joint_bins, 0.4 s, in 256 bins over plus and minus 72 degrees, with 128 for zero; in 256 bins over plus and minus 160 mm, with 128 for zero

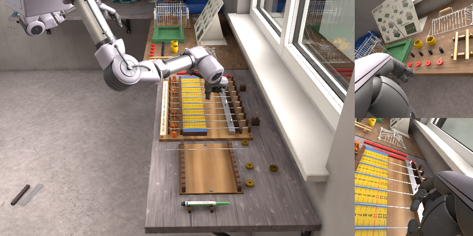R joints -3 38 93 66 -52 -29, 464 -408 90, 5 20 -98, 92 38 12, 4, tips 15 33 109, 22 61 110, 5 44 74, -11 40 66, -27 37 59. L joints 1 27 112 23 -75 10, 487 386 190, 0 0 -100, -100 0 0, 96, tips 15 12 123, 26 -105 124, 5 -106 125, -16 -106 122, -40 -102 103. Torso joints 571. Base. Camera -410 -1241 743, 54 65 -53, 76 -65 -1

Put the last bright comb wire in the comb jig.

102 160 121 186 152 95 12 128 128 128 128 128 128 128 128 128 128 128 128 128 128 128 128 128 128 128 128 128 255 128 128 128 128 128 128 128 128 128 128 128 128 128 128 128 128 128 128 128
